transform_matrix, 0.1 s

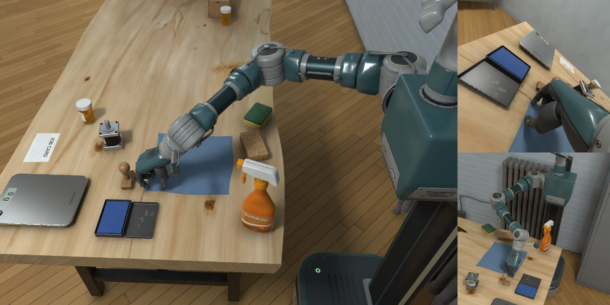R 679 -55 16, 0 0 -100, 100 -2 0, 14, tips 15 26 124, 15 67 125, 6 44 74, -10 40 66, -22 40 59. Camera 444 617 841, 3 -70 -71, -100 -4 0
matrix: 0.024 1.000 0.001 0.679 1.000 -0.024 0.004 -0.055 0.004 0.001 -1.000 0.016; gripper: 0.014; thumb: 0.015 0.026 0.124; index: 0.015 0.067 0.125; middle: 0.006 0.044 0.074; ring: -0.010 0.040 0.066; little: -0.022 0.040 0.059

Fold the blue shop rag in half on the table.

matrix: 0.024 1.000 0.001 0.677 1.000 -0.024 0.004 -0.056 0.004 0.001 -1.000 0.012; gripper: 0.010; thumb: 0.015 0.030 0.123; index: 0.015 0.064 0.124; ring: -0.010 0.040 0.067; little: -0.021 0.040 0.059
